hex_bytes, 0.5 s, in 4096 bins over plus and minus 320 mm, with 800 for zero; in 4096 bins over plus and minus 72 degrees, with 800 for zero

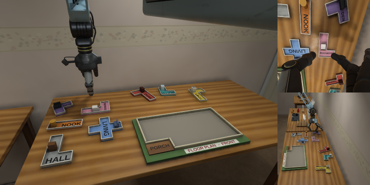R -232 344 702, -1 100 4, -24 -4 97, 48, tips 0 -37 176, 30 124 157, 0 34 178, -30 124 157. Camera 491, 1 47 88, 100 -1 0

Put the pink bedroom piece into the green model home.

8097F3922800800800ADC800800800800800800800800800800800800
